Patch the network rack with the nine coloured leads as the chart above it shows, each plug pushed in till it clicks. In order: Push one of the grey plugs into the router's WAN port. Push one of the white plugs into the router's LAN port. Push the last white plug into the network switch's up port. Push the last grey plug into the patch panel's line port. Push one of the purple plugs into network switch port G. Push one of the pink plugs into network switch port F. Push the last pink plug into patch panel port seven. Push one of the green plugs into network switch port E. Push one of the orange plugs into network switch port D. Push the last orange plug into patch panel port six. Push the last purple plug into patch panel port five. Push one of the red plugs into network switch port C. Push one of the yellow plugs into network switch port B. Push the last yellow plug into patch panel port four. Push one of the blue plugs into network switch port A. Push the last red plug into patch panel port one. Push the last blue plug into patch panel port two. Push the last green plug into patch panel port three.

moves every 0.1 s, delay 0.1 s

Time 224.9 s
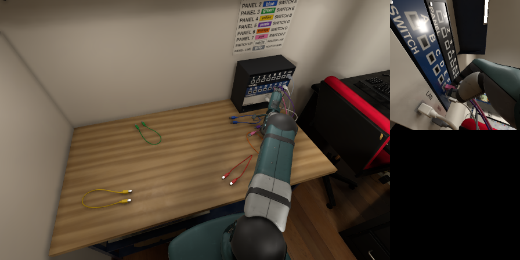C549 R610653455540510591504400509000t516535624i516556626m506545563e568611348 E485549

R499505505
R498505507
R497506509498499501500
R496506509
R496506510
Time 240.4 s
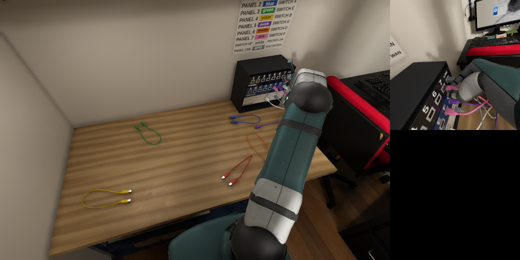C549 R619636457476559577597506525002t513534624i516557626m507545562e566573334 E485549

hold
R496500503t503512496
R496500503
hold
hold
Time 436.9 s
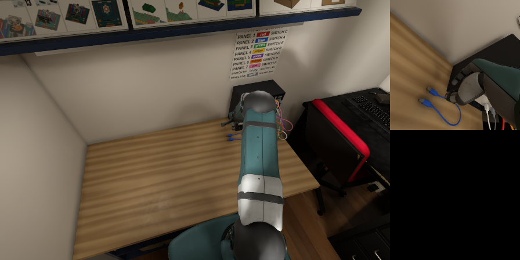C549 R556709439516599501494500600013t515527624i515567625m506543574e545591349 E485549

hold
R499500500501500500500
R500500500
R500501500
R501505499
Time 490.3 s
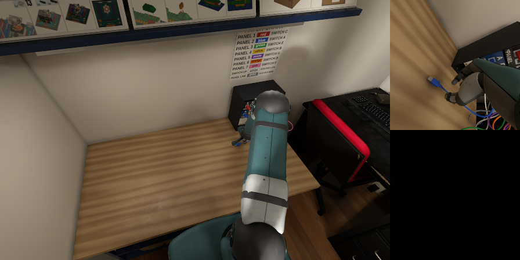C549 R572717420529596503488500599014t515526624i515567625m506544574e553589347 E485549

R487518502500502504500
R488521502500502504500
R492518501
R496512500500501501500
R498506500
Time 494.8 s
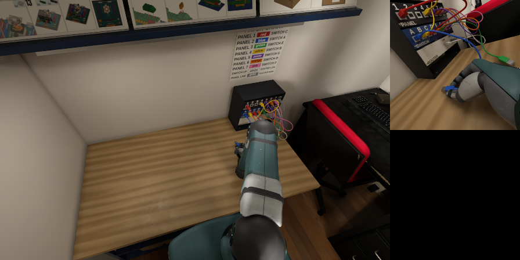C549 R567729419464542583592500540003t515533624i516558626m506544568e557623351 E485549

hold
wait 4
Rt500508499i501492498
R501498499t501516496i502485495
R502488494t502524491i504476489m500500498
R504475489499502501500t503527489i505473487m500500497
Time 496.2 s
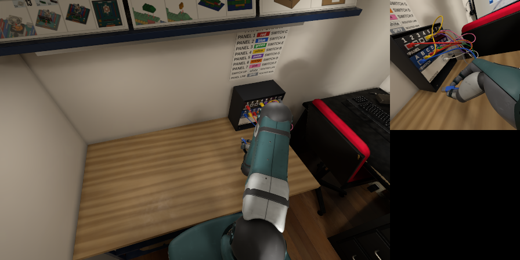C549 R572707409467544584594504535001t514534624i516557626m506544564e560597348 E485549

R516440503494503503500
R518443515493503504500
R520450528493502504500
R520469541499501501500
R519489550505500498500
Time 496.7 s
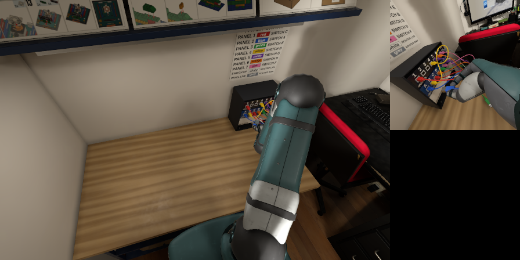C549 R581676414469551580595514528001t514534624i516557626m506545563e559566333 E485549

R514505551507499497500
R507513547508498497500
R501513536508498497500
R499510525505498498500
R500506513503499499500
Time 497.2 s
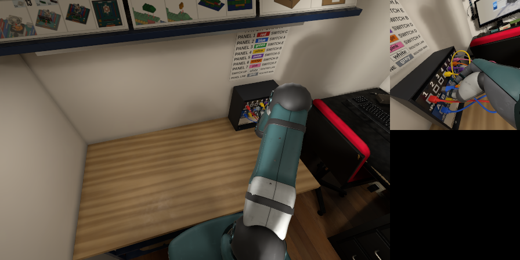C549 R586677439469543585595507531001t514534624i516557626m506545563e560580341 E485549

hold
hold
hold
hold
hold
hold
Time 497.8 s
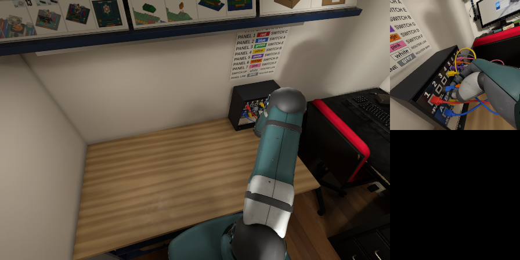C549 R586678442469541586595505532001t514534624i516557626m506545563e560583343 E485549

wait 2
R500500500499500500500t504525490i505475488m500500499
R500498502497500501500t504522492i504478491
R499497504495500502500t504520493i504480492
R499497504494500502500t503518494i503481493
R499497504495500502500i503482493
R499498504497500501500t502516494i502483493
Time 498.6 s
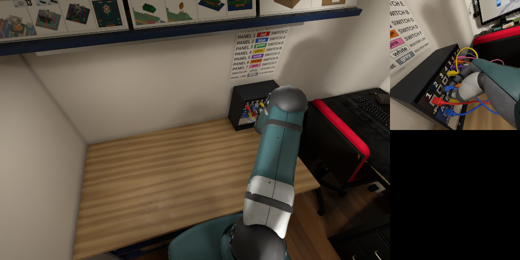C549 R586677443467546583594509532002t514534624i517557626m506545562e559581342 E485549

R500500504t502516495
R500501504499500500500i502484494
R500502503t502516495
R500502502i503485494
R500501503
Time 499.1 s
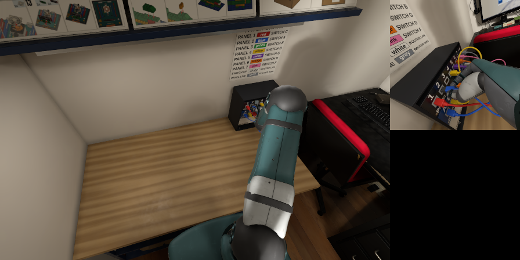C549 R586678445466548581594512532002t514533625i516556626m506545562e559581342 E485549

R500501504
Rt503515495i502486495
R499500503
hold
R499500502500500499500
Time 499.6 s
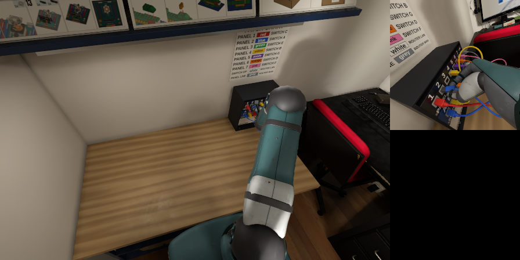C549 R586678446466548581594512532002t513534624i517557626m506545562e559582343 E485549

hold
hold
R499501502500500500500
hold
R497500502
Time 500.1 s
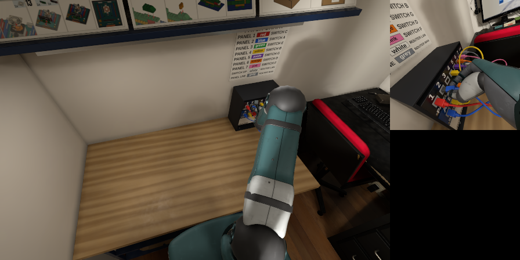C549 R586678446466548581594511533002t513534624i518557626m506545562e559582343 E485549

R496499502t505514496
R495498502500499500500
R494498503
R494498503
R495499503
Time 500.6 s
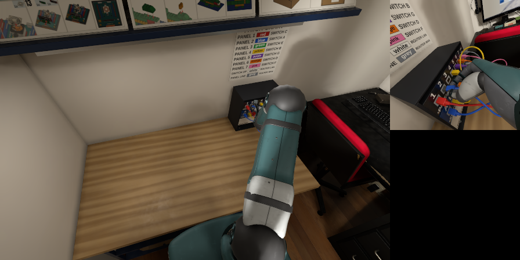C549 R584677446466548581594511533002t514535624i517558626m506545562e558581343 E485549

R495499502
hold
R496499503
hold
hold
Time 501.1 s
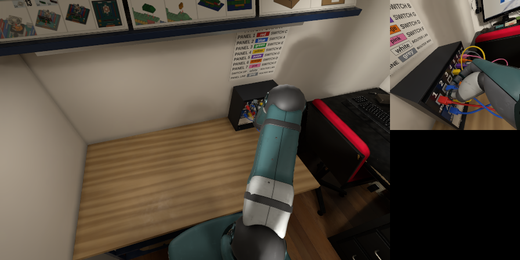C549 R584677446465548580594512533002t515534624i517558626m506545562e558581342 E485549

hold
R497500503t503522492i503475489m500500501
Rt505532485i506465481
Rt505534484i506464480
R496500503
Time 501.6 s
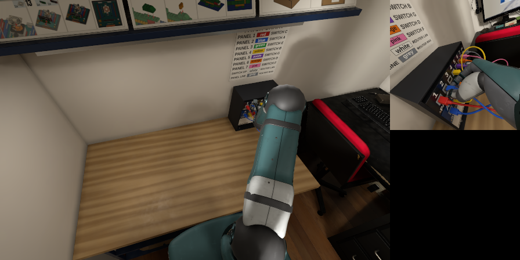C549 R584677446465548581594512533001t515535624i516557626m506545563e558581342 E485549

R496500504
R495500506501499500500
R493500508
R492500510500498500500
R491500511
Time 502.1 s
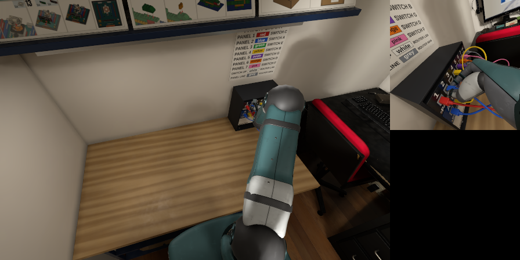C549 R583676448465548581593511534001t513535624i516557626m506545563e557581343 E485549

R491501512
R491501510
R491500511
R491501511
R493501508
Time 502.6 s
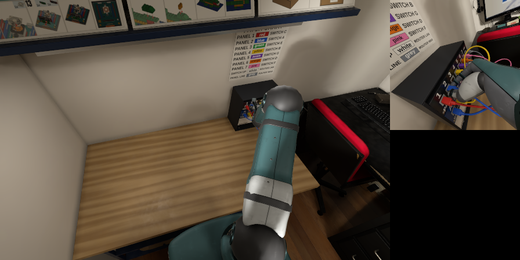C549 R582676449464548580593512534001t512535624i516558626m506545563e557582344 E485549

R496501505
R497501504
hold
hold
R499501501500500500500
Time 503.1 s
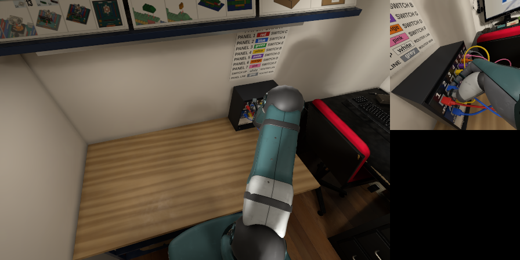C549 R583676449465548580593511534001t513535624i516557626m506545563e557582343 E485549

hold
hold
R498500502t506534484i507465481m500500499
R500500500500500500500 B500500500
hold
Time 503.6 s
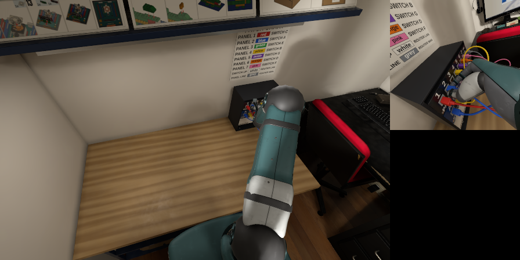C549 R584677448465548580593511534001t513535624i516557626m506545563e558582343 E485549

hold
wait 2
Rt502518494i503481493
Rt500499500i500499500
Rt500498500i500502500
Rt501496500i500504500
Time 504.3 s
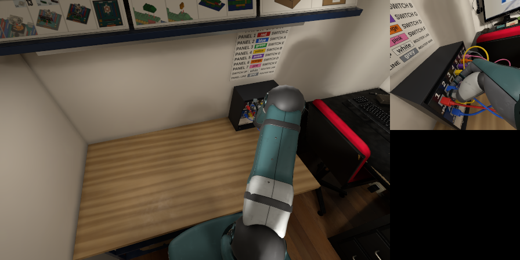C549 R584676448465548580593511534004t513533625i516558627m506545562e558582343 E485549

Rt501494500i499508499m500500502
Rt501494500i499507499m500499507
Rt502494500i500504499m500499505
Ri500501500m500499507
R496496497t501494500i500499500m500500505
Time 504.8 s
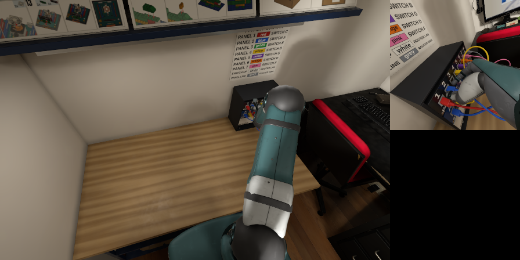C549 R584676448465548580593511534009t515530624i515566625m506544568e558582343 E485549

R492488491499499500500t500494501m500500505
R486483479496499501500
R479481463491499503500m500500502
R475484453487498503500t499502500
R474490450485496501500t500504500i500499500
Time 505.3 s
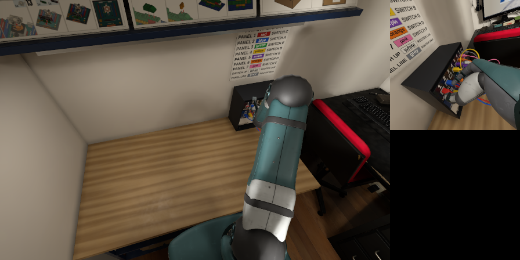C549 R577669436462554575593517534014t516525624i515565625m507543574e555570337 E485549

R482502454483492494500
R497516461482486485500t500502500
R510527470483481479500
R519533480485479477500
R524536486487478477500
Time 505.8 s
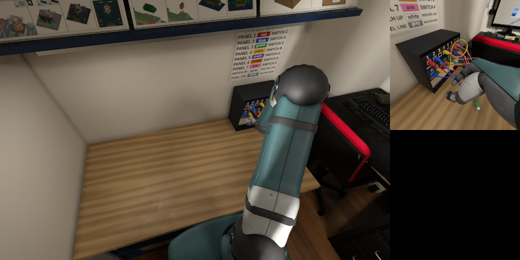C549 R575677413465582546586508551010t515529624i515564625m507543574e553559328 E485549

R527536489488478477500
R528536490488477477500
R528537490488477477500
R528537490488477478500
R528538490487476478500
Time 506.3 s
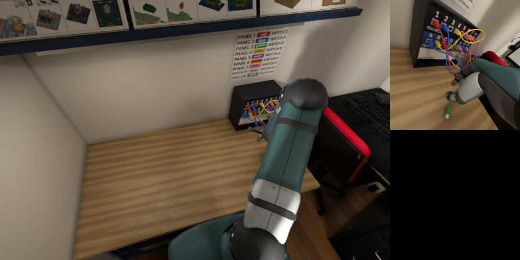C549 R590699406493599515556492582010t515529624i515564625m507543574e562570334 E485549

R526536490487477479500
R524533490489479482500
R520527492491482485500
R515520494493486489500
R509512496496492493500
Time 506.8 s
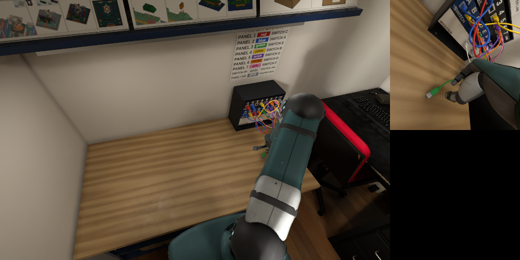C549 R604716401525597497518498598010t515529624i515564625m507543574e570585339 E485549

R504505498498497497500
hold
R500500500500500500500
hold
R499500500501498498500t500495500i500505500
R497502499501494494500
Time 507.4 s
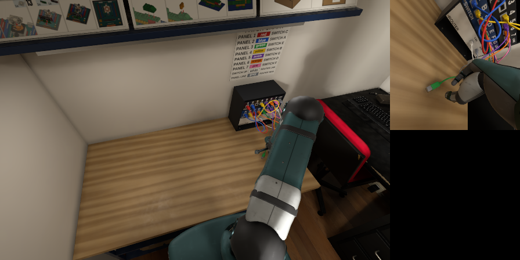C549 R606718400529596496513500599010t515529624i515564625m507543574e572588339 E485549

R494504498502489489500
R492505498503486485500
R492507498503485483500
R492508498503485483500
R492508498502486482500
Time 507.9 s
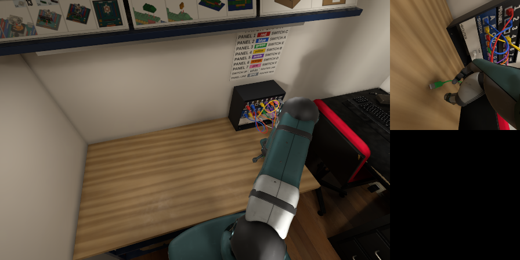C549 R604720400549587508492496600017t515524624i515569626m507543574e571591341 E485549

R492509498502486481500
R492511498502488482500
R494514498502490485500
R496515499502493489500
R497512500501496494500
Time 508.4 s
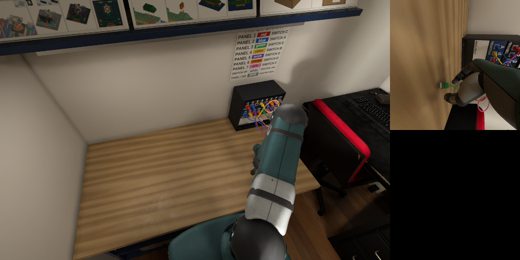C549 R601725399570567525467499594017t515524624i515569626m507543574e569601345 E485549

R498508500
hold
hold
hold
Rt500505500i500495500
hold
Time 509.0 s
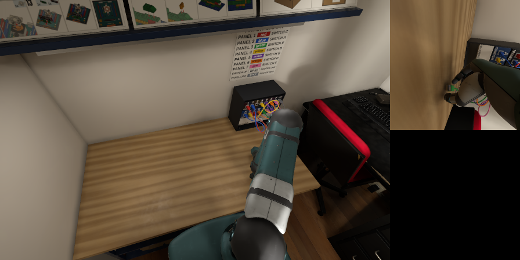C549 R600729400573563528464500593017t515524624i515569626m507543574e569605346 E485549

Rt500505500i500494500
Rt500505500i500494500
Ri500494500
Rt500504500i501494500
Rt500505500i501494500
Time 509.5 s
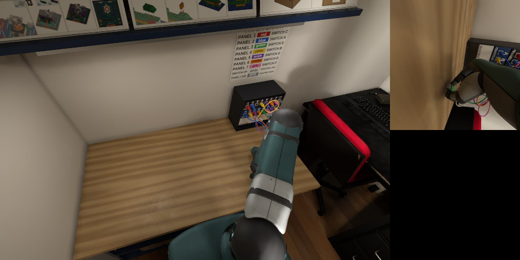C549 R600729400573563528464500593006t516531625i515561626m507543574e569605346 E485549

Rt500502499i501497499
Rt500503499i500496498m500500497
Rt500506498i500493498
R501500500499502503500i500494499m500500497
R501499501497505509500m500500497
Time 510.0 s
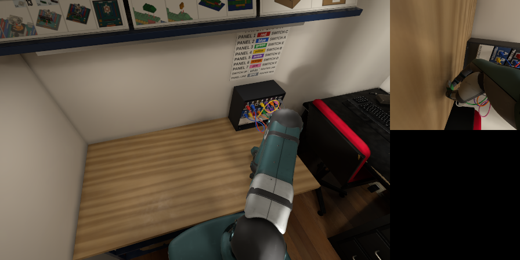C549 R600729400573563528464500593003t515532624i516558625m507544572e569605346 E485549

R502498501495508515500
R503498502495512519500
R503498503495515522500
R503498503496517522500
R503499502498519521500
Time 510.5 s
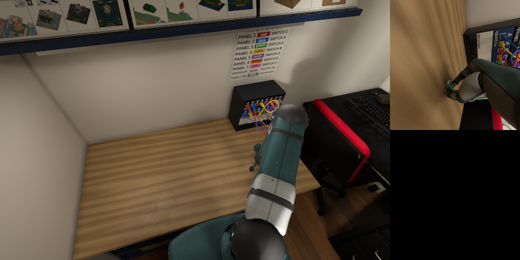C549 R600729400555583511481499598003t515533624i516558626m507544569e570598344 E485549

R503499501499520520500
R503500500500521519500
R503501500502521518500
R504501500504522516500
R504501499505522516500
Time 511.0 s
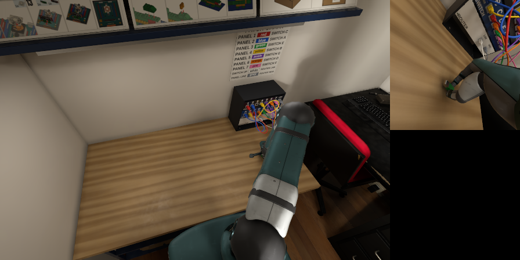C549 R601728400521598496520500598003t515533624i516558626m507544569e571595343 E485549

R504501499506523515500
R504501498507523514500t502506499m500500499
R503501498509522513500
R503501497510522513500
R503501497511522512500
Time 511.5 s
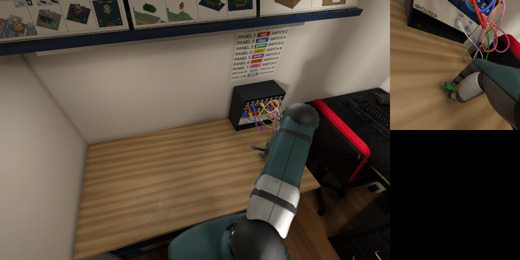C549 R601729400493600506559500581003t515532625i516557626m507544569e574596341 E485549

R502502497513522512500
R501502496515521511500
R501503496516520510500
R500503496518519510500
R500504496519518509500
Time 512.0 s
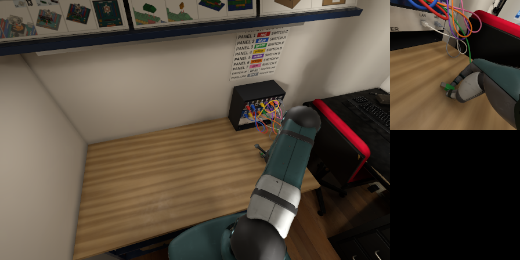C549 R601729399479591537587500550003t515533625i516558626m507544568e576598341 E485549

R500504496521516508500
R500505496523514507500
R499505496524512507500
R499505497524510506500
R499505498521508504500
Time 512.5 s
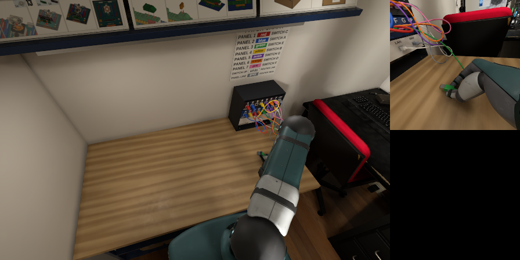C549 R601729399482564575597500523003t516533625i516558626m507544568e578610342 E485549

R500504498517505503500
R500503498512503502500
hold
hold
hold
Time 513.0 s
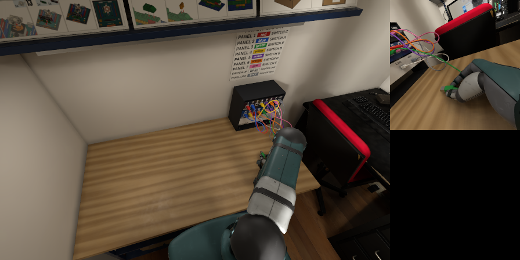C549 R601730399487541590599501514003t516533625i516558626m507544568e578623342 E485549

hold
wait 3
Rt500508498i502492497
R500498500t501516495i503484494
R499487501t502524491i505476489m500500498
R499473502499499500500t502527489i504473487m500500497
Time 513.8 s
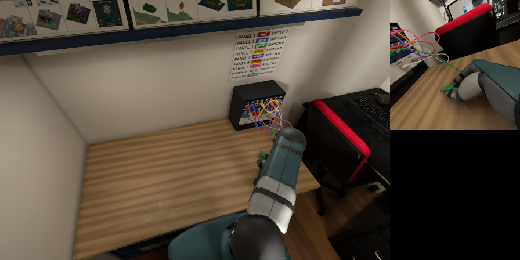C549 R601729399487541590599500514002t516533625i516557626m507544568e578622342 E485549

R499456504497499501500m500500497
R498443506495499501500m500500497
R496438509494498501500m500501498
R494438513494497501500i503473487m500501498
R491440518492496502500
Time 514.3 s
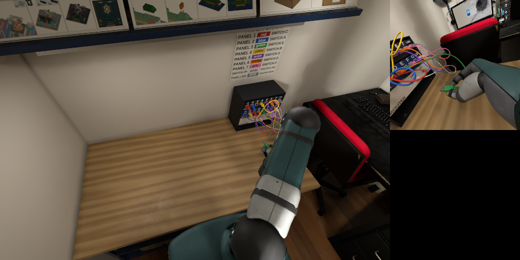C549 R600705401484547587599503516001t514534624i518557626m507544564e575595340 E485549

R488443523491495502500
R486446530491493502500
R487453538491493501500
R494471547496494499500
R501491553503495497500
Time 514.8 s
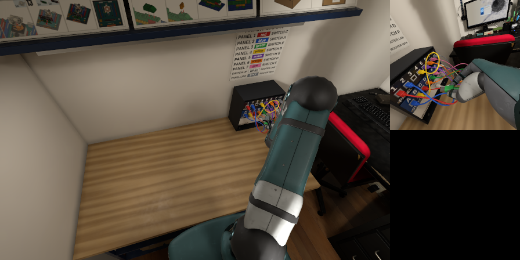C549 R595676415474559576596509525001t514534624i517557626m507545563e563566330 E485549

R504506552507496496500
R503513547509497496500
R501513535507498497500
R499510525505498498500
R499506513
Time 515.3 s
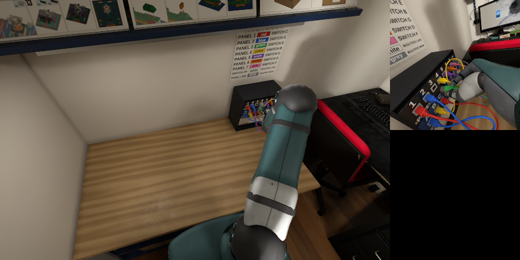C549 R595676440472554580595501532001t514534624i517557626m507545563e563579340 E485549

R500503504
hold
hold
hold
hold
hold
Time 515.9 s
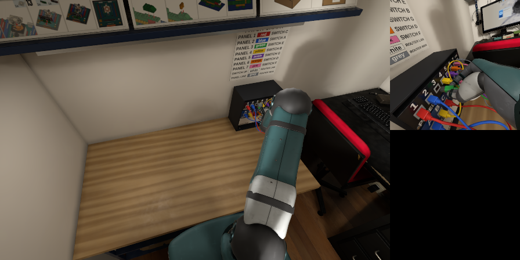C549 R595678444472552581594499533001t514534624i517556626m507545563e563583342 E485549

hold
Rt504525490i503475488
R500499502498500502500t504522492i503478490
R499498504495501505500t503520493i502480491
R499497505493501507500t503518494i502481493
R499497506492501506500t503517494i501482493
R499499505494501504500t503516495i498484494
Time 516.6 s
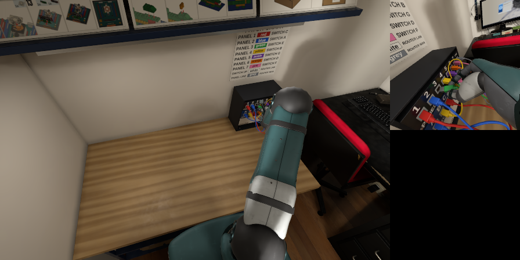C549 R594677445470555578595507532001t513534624i521556626m507545563e562581341 E485549

R500501504
R500502505500500500500t503517495
R500503505
R500502505
R499502506i502486495
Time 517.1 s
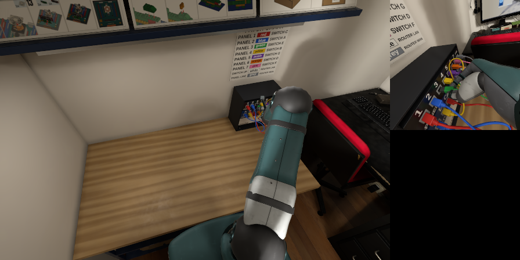C549 R594677447468558575594512531003t513531625i516554626m507545563e562581342 E485549

R499502507
R499502508
hold
R500501502500500500500
hold
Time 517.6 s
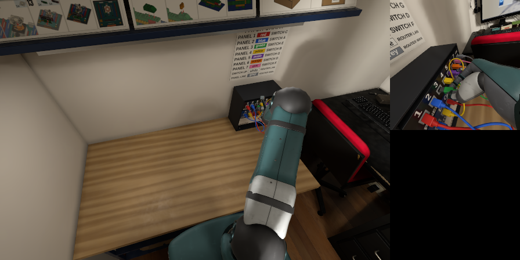C549 R595678447468558575594512531004t513530625i516552625m507545563e562582342 E485549

hold
R499501502
hold
hold
hold
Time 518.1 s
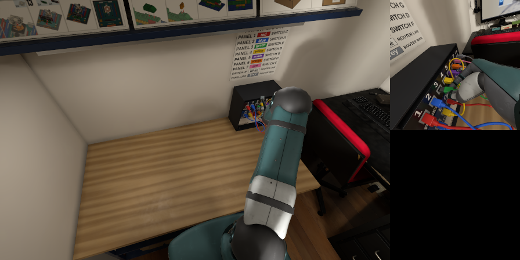C549 R594678447468558575594513530004t513530625i516553625m507545563e562582342 E485549

R499501500
R499501498501500500500
R499503497505502501500
R499504497509504503500
R498505498511504504500
R498504499512504505500
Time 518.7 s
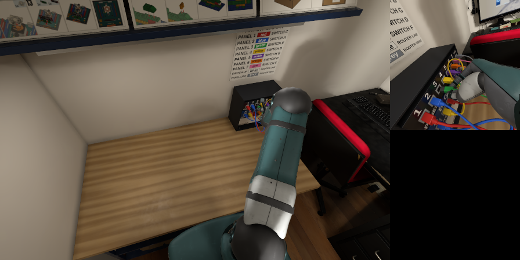C549 R594678446469552580595512529003t513531625i516554626m507545563e562583342 E485549

R498504499512504505500
R498505499511503505500
R498504499507502503500
hold
hold
